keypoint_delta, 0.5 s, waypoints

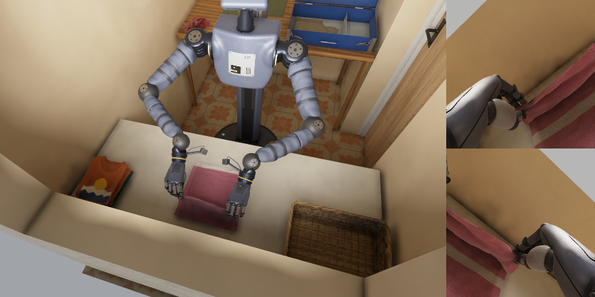R -237 1010 464, -6 89 -44, -12 -45 -89, 0, tips 13 45 125, 24 56 127, 4 47 125, -13 47 122, -28 49 109. L -24 1031 389, -18 90 -41, 37 44 82, 2, tips 15 -42 122, 21 -60 125, 3 -59 126, -13 -54 122, -28 -56 109. Base. Camera 1110, -5 82 56, 100 6 0

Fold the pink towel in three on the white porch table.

R507541543497490479497486481t506536481i495474488m501491495r500500500 L510531532488487476492488485t502490496i499509497m501504497r500500500l500500500
